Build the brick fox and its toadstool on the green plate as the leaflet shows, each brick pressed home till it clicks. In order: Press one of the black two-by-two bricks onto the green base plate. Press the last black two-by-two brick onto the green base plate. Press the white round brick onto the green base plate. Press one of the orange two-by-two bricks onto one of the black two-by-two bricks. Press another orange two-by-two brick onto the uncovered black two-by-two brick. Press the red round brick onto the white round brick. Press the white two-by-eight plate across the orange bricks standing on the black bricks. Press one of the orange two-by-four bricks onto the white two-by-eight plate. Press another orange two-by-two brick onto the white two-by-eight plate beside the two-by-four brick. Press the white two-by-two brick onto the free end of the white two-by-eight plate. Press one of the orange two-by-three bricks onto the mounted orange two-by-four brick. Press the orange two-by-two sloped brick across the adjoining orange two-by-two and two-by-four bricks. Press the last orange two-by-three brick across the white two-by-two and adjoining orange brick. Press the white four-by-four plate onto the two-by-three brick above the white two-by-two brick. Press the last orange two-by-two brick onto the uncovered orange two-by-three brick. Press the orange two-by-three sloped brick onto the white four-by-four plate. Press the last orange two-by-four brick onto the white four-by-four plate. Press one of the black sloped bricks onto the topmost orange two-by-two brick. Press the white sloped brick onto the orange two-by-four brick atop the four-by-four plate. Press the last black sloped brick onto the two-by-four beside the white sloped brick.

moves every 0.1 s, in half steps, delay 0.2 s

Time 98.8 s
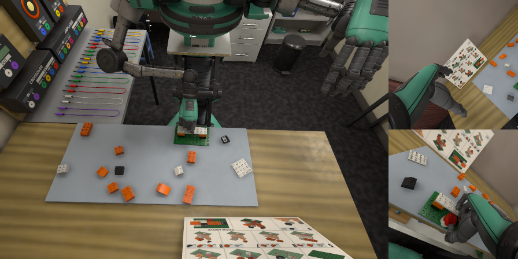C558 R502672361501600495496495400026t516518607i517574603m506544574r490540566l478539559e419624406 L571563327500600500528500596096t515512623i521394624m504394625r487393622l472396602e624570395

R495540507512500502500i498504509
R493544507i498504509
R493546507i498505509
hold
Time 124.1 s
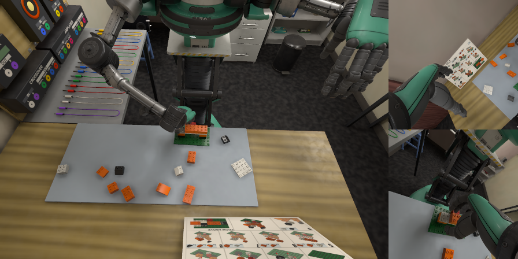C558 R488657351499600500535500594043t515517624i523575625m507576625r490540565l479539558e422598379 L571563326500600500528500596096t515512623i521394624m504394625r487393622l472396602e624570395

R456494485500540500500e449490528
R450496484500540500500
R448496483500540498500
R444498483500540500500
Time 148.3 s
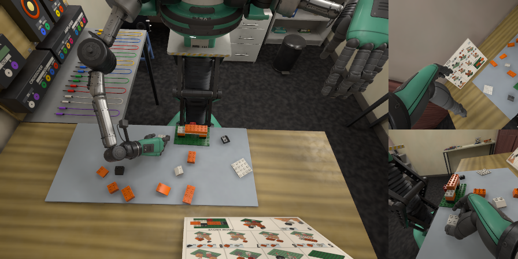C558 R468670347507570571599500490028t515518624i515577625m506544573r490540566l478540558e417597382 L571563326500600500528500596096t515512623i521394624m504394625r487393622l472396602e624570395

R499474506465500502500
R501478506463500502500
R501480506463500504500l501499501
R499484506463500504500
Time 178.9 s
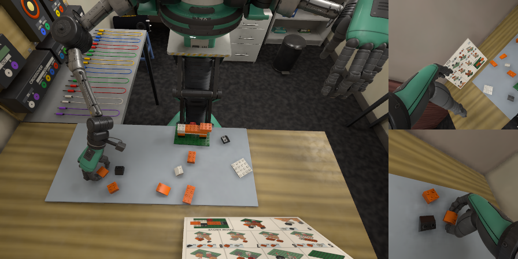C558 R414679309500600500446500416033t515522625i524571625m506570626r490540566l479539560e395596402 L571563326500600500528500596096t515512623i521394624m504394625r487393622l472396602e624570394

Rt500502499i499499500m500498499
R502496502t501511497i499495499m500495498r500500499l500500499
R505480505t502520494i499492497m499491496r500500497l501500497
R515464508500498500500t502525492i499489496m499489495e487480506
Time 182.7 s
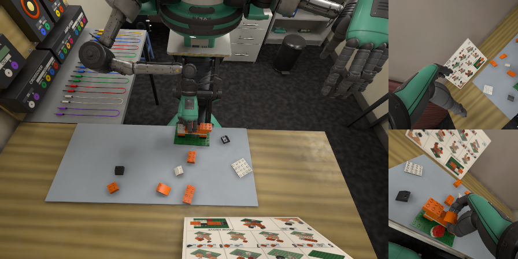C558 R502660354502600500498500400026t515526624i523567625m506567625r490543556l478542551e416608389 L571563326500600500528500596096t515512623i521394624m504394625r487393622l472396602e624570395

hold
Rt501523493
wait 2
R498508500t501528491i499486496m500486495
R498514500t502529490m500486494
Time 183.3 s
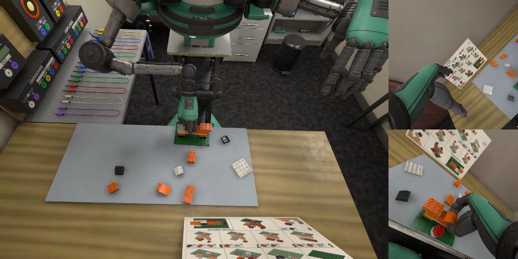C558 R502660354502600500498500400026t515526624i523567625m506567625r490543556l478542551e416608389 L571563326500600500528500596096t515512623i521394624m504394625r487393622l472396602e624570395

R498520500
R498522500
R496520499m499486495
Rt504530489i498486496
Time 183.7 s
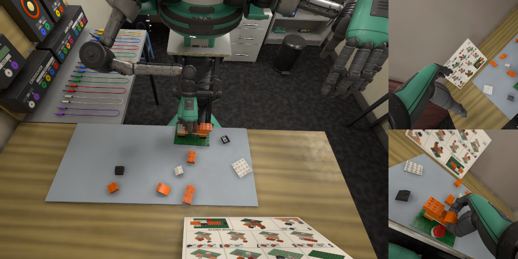C558 R502662354502600499498499400026t514526624i524567625m507566625r490543556l478542551e416608389 L571563327500600500528500596096t515512623i521394624m504394625r487393622l472396602e624570395

hold
hold
R498510500t501516496i499493498m499493498e501496496
R500502500t499500500i500500501m500499500
R500502500t500499500i500501500m500501500
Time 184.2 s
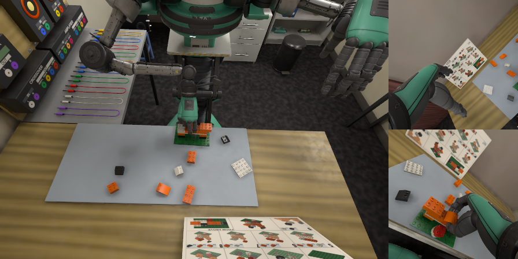C558 R502661354502600499498499400026t515526624i524567625m506566625r490543556l478542551e416608389 L571563327500600500528500596096t515512623i521394624m504394625r487393622l472396602e624570395

R500500500t500499500i500501500m500501500
R500498500t500499500i500502500m500502500
R500492500t500498500i500503500m500503500
R499476496500498500500t500494500i500507500m500507500r500500503l500499503
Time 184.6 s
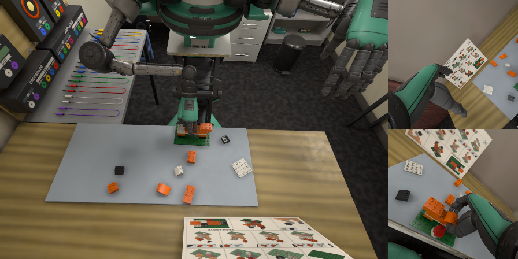C558 R502661354502600500498500400031t514523624i524569625m506568625r490543556l478542551e417607388 L571563326500600500528500596096t515512623i521394624m504394625r487393622l472396602e624570394

R499462494500492500500r500499504
R500460488500482500500t501496500m500505500r500498507l501498506
R499470484500472502500t501499500l500499503
R499478480500464502500r500500504l500500503
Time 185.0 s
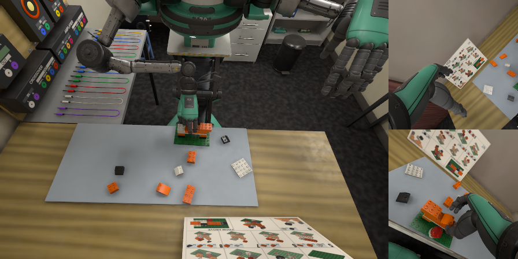C558 R502655353502600500504500400043t514518624i524575625m506575625r490541560l478540554e415604387 L571563326500600500528500596096t515512623i521394624m504394625r487393622l472396602e624570395

R499486480500460500500i499500500r500500502l500500502
R500490478500460500500r500500502e473468502
R500494474500460500500e478468498
R501498470500460500500r500500502l501500501e482472499
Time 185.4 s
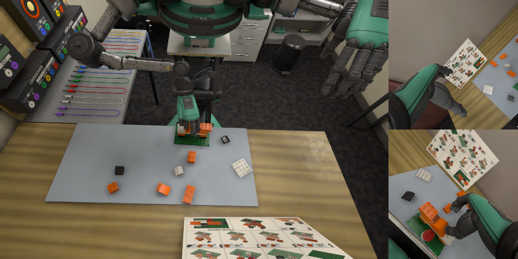C558 R502652348501600500531500405043t515517624i524576625m506576625r490541564l478540558e409598388 L571563326500600500528500596096t515512623i521394624m504394625r487393622l472396602e624570395

R499500467500460500500r500499501
R499500467500460500500
R499502469500460500500l500499501
R499502469500460502500
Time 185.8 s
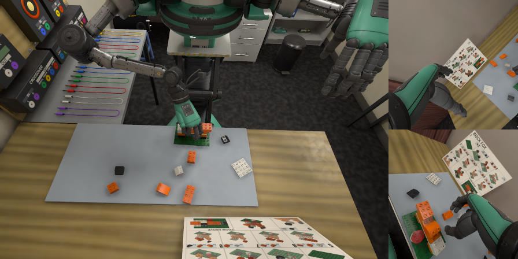C558 R502652342501600500557500418043t515517624i523576625m506576625r490540566l479540559e407593387 L571563326500600500528500596096t515512623i521394624m504394625r487393622l472396602e624570394

R499502467500460502500
R501504470500460500500
R501506470500460500500
R500508474500460500500
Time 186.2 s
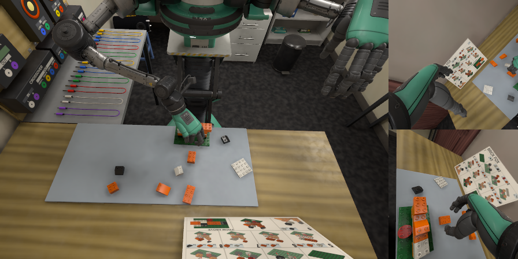C558 R502652335500600501578500438043t515517624i523576625m506576625r490540566l479539559e407589385 L571563326500600500528500596096t515512623i521394624m504394625r487393622l472396602e624570394

R500510476500460500500
R501516480500460500500
R501520482498458500500
R500524486498462500500
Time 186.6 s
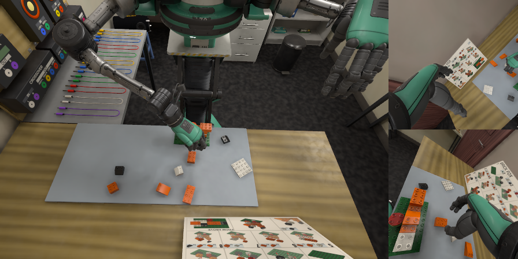C558 R502655330500600501593500463043t515517624i523576625m506576625r490540566l479539559e411588381 L571563326500600500528500596096t515512623i521394624m504394625r487393622l472396602e624570394

R500528490500468500500
R499534492500476502500
R499540494500486502500e519514493
R500530498500494500500
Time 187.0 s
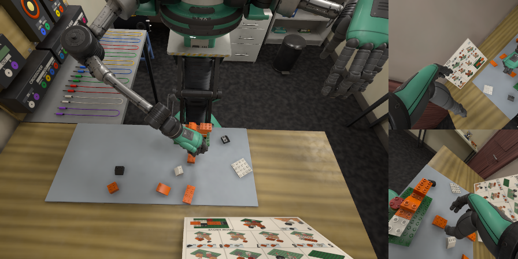C558 R502661327500600500599500485043t515517624i523576625m506576625r490540566l479539559e416592380 L571563326500600500528500596096t515512623i521394624m504394625r487393622l472396602e624570394

R500518500
hold
hold
hold
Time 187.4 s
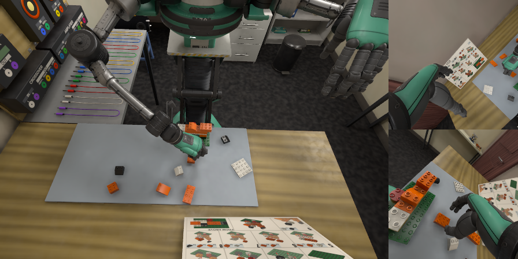C558 R502665327500600500599500488043t515517624i523576625m506576625r490540566l479539559e417594379 L571563326500600500528500596096t515512623i521394624m504394625r487393622l472396602e624570394

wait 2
R500524502
R502546502
R501554504
R500544502
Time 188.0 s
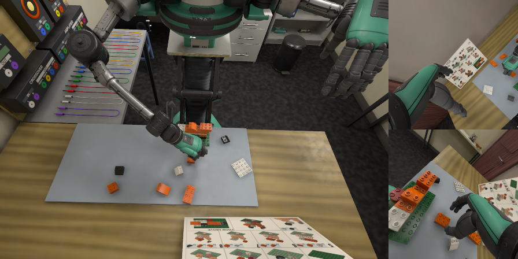C558 R502670327500600500599500488043t515517624i523576625m506576625r490540566l479539559e419596379 L571563326500600500528500596096t515512623i521394624m504394625r487393622l472396602e624570394

R500532500
R500520500
hold
hold
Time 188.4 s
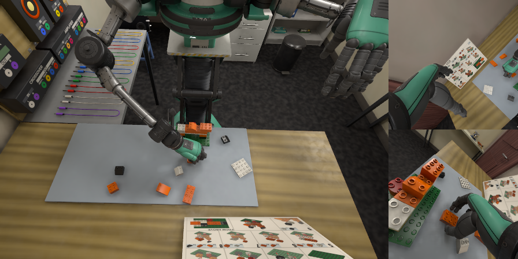C558 R502677327500600500599500488043t515517624i523576625m506576625r490540566l479539559e421600380 L571563326500600500528500596096t515512623i521394624m504394625r487393622l472396602e624570394

hold
R500502500t500505500i500495500m500495500
hold
Rt500505500i500495500
Rt500504500i500495500m500495500
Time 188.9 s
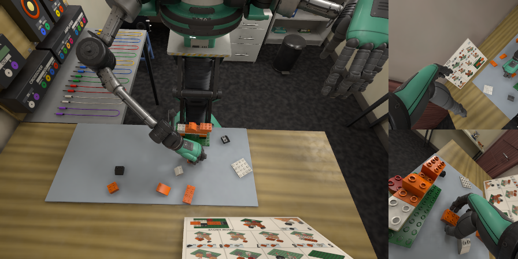C558 R502678327500600500599500488039t515520624i523573625m506574625r490540566l479539559e421600380 L571563326500600500528500596096t515512623i521394624m504394625r487393622l472396602e624570394

Rt500504500i500495500
Rt500504500i500495500m500495500
Rt500499500i500499500m500495500
R498496500t500508498i500496499m500497499l500500499
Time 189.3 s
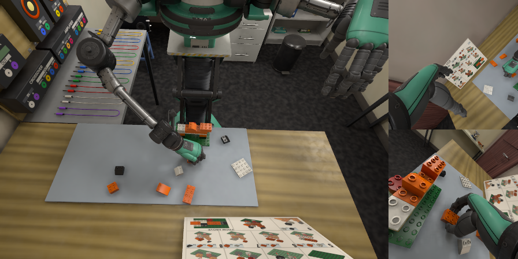C558 R503678327500600500599500488029t515524625i523568626m506568625r490540566l479539559e421600380 L571563326500600500528500596096t515512623i521394624m504394625r487393622l472396602e624570394

R498478502500502500500t501517495i499492497m499494497r500500497l501500498
R498460502500504500500t502525493i499489497m499492496l501500497e484474497
R497450504500514500500m499491496r500500497
R497450508500526500500i499489497m500490497r500500497l501500497
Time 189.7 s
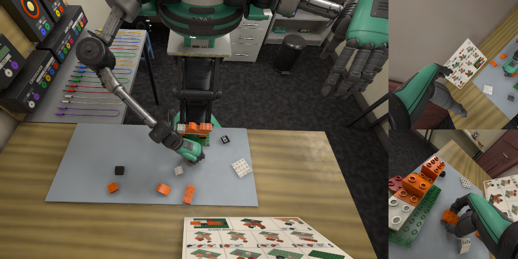C558 R502675327500600500599500487027t515525624i524567625m506567625r490540564l479539558e419597380 L571563326500600500528500596096t515512623i521394624m504394625r487393622l472396602e624570394

R496454512500534500500i498488497r500500497
R496458514500536500500m500490496r500500497l500501498
R494462515500536500500r500500497l500500498
R493466519500538500500
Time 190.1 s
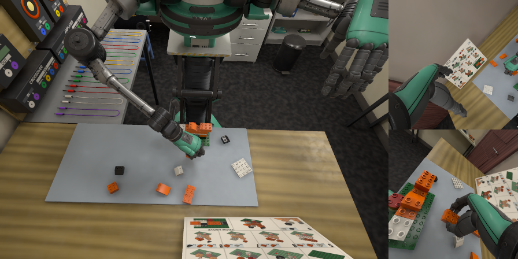C558 R501665329500600500595500468026t515526624i524567625m506567625r491540561l480539555e413591381 L571563326500600500528500596096t515512623i521394624m504394625r487393622l472396602e624570395

R492472523500538500500r500501498l500501498
R490474523500538500500e477494517
R490478527500538500500e479498517
R489482529500538498500r499501499l500501499
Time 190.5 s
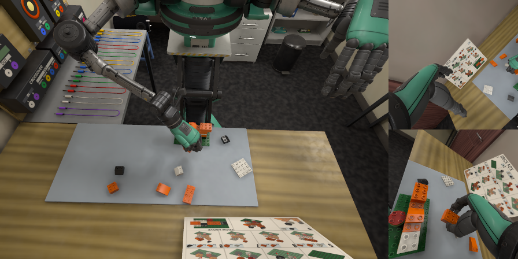C558 R500659333500600500583500444026t515526624i523567626m506567625r491540558l479540553e407589385 L571563326500600500528500596096t515512623i521394624m504394625r487393622l472396602e624570395

R487486530500538498500
R487486530500538500500
R487486530500538500500r500501499l500501499
R487484530500538500500
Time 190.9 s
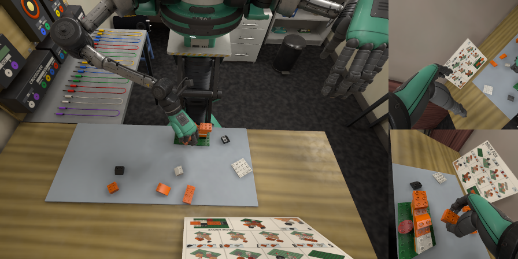C558 R497655339500600500565500424026t515526624i523567626m506567625r490541557l478541552e403591389 L571563326500600500528500596096t515512623i521394624m504394625r487393622l472396602e624570395

R487486530500538500500
R489488531500538500500r500502499
R489490529500536500500e504508499
R490492527500536500500
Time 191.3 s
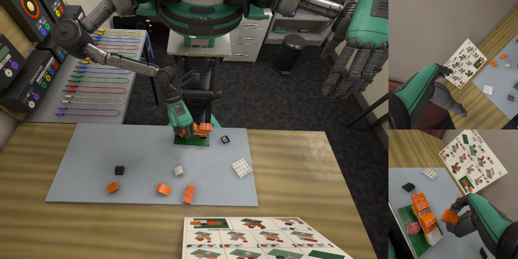C558 R495652345500600499542499409026t515526624i523567626m506567625r490542556l478542551e402594392 L571563326500600500528500596096t515512623i521394624m504394625r487393622l472396602e624570395

R490496525500538500500
R492502523502538500500
R493510521502534500500
R495514517500528500500
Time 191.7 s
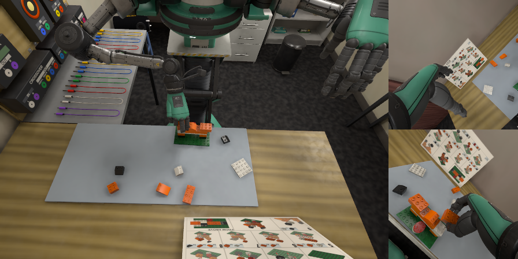C558 R492651351500600499515499401026t515526624i523567626m506567625r490543556l478542551e404597391 L571563326500600500528500596096t515512623i521394624m504394625r487393622l472396602e624570394

R495524515500520500500
R496532512500512500500
R497528506
R498516502
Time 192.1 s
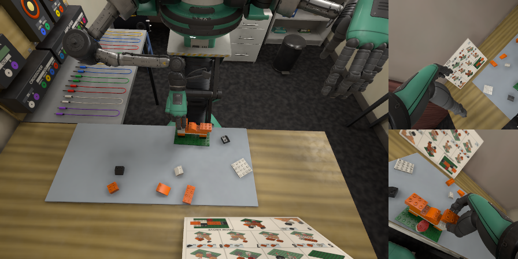C558 R491655354500600500497500400026t515526624i523567626m506567625r490543556l478542551e407601392 L571563326500600500528500596096t515512623i521394624m504394625r487393622l472396602e624570394

R500506500
hold
hold
hold
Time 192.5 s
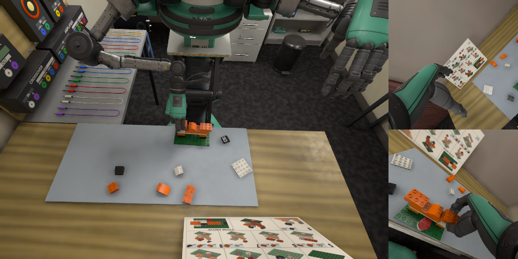C558 R491658355500600500496500400026t515526624i523567626m506567625r490543556l478542551e407602392 L571563326500600500528500596096t515512623i521394624m504394625r487393622l472396602e624570394

hold
R508502499502502500500
R516504501502504498500e516502488
R514504500
R504504499
R500506500
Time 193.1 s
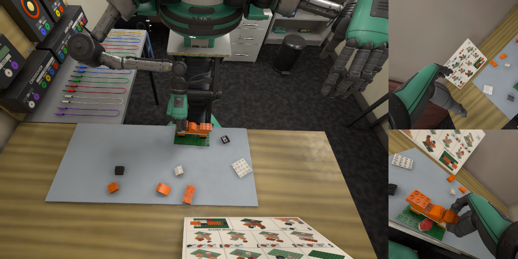C558 R493658355501600501494501400026t515526624i523567626m506567625r490543556l478542551e409602391 L571563326500600500528500596096t515512623i521394624m504394625r487393622l472396602e624569395

R498506500
R498506500
R498506500
hold
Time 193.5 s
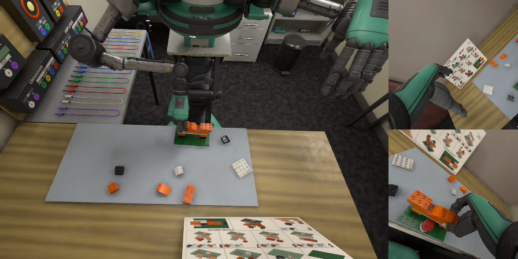C558 R493660355501600501494501400026t515526624i523566626m506567625r490543556l478542551e409603391 L571563326500600500528500596096t515512623i521394624m504394625r487393622l472396602e624570395

R500504500
hold
hold
R498510500t503526491i499486495m499489496
R498516502t504529490i499485495m499487495
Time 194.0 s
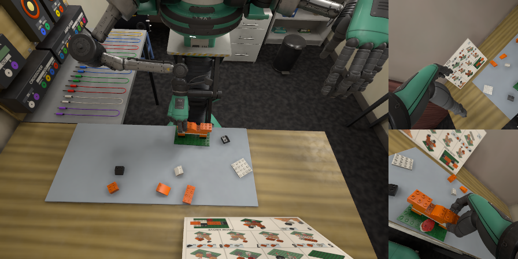C558 R493660354501600501494501400026t515525624i523566626m506567625r490543556l478542551e409603391 L571563326500600500528500596096t515512623i521394624m504394625r487393622l472396602e624570395

R496522501t504530489
R496528501i498485495
R496524501
hold
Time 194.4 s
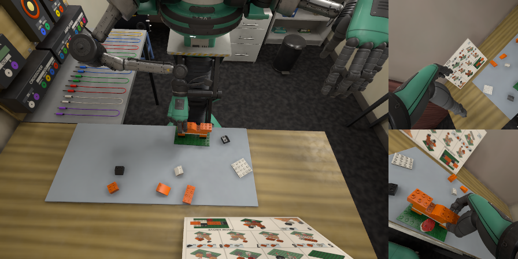C558 R493661354501600500494500400025t515526624i524566625m506566624r490543556l478542551e409603392 L571563327500600500528500596096t515512623i521394624m504394625r487393622l472396602e624570395

hold
R498512502t502523493i499489497m500490497
R500504500t501508498i500496499m500497499
R500502500t500499500i500501500m500501500
R500500500t500499500
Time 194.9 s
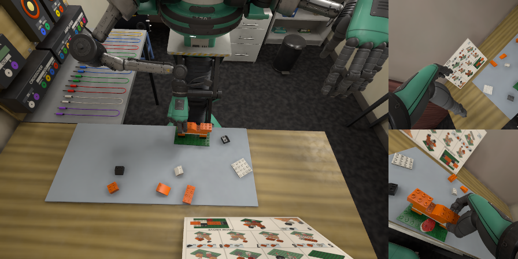C558 R493661354501600500494500400026t515525624i524566625m506566624r490543556l478542551e409604391 L571563327500600500528500596096t515512623i521394624m504394625r487393622l472396602e624570395

R500498502t500499500i500502500m500502500
R500494500t500499500i500502500m500502500
R502478500t500495500i500506500m500506500r500499501l500499501
R507460495500498500500t500494500i500508500m500508500r500499502
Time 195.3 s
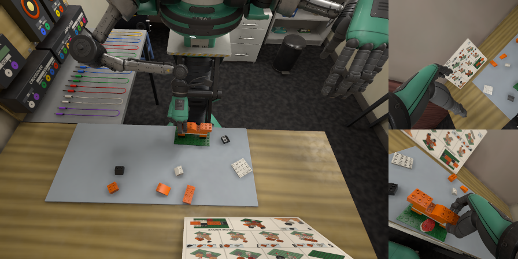C558 R493661355501600501494501400031t515523624i524568625m506569624r490543556l478542551e409604391 L571563326500600500528500596096t515512623i521394624m504394625r487393622l472396602e624570395

R523444485500488500500m500506501r500498506l501498505e510478475
R543442474500478500500r500499504l500499504e522476465
R565460460500474500500r500498507l501499506e541486458
R583482451500474500500m500501500e560496455
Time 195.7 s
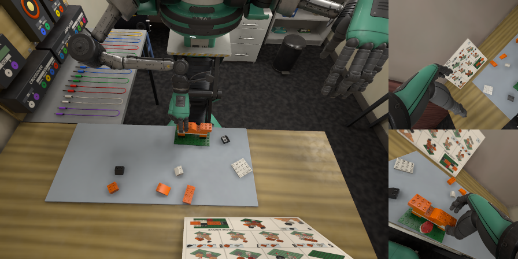C558 R496652353501600501500501400044t515517624i524576625m506576625r490541560l478540554e411600387 L571563326500600500528500596096t515512623i521394624m504394625r487393622l472396602e624570395

R589504448500476500500r500499504l501499503e572502457
R589518448500480500500e575506463
R588526447498482500500r500500501l500500501e578508470
R588528447498482500500l500500501e579506476
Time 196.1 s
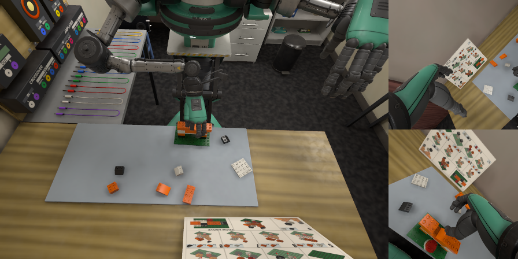C558 R513650342500600501518501402045t515517624i524577625m506577625r490540565l479539558e425600378 L571563326500600500528500596096t515512623i521394624m504394625r487393622l472396602e624570394

R588528447498482500500e580504481
R588530447498480500500e584504483
R588532447498480500500e585502487
R585532449498480500500
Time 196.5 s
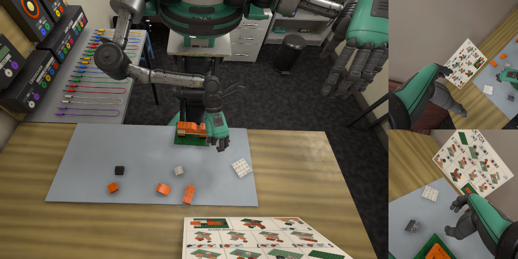C558 R531656331499600501530501405045t515517624i524577625m506577625r490540566l479539559e443601373 L571563326500600500528500596096t515512623i521394624m504394625r487393622l472396602e624570395

R578532454498478498500
R567536460498478498500
R549534470498486500500
R534532479498494500500
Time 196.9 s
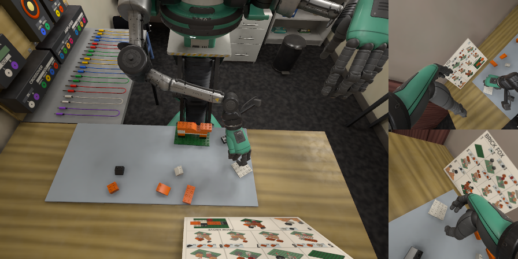C558 R549662321500600501545501411045t515517624i524577625m506577625r490540566l479539559e461601373 L571563326500600500528500596096t515512623i521394624m504394625r487393622l472396602e624570394

R516524488
R505516497
R500508500
hold
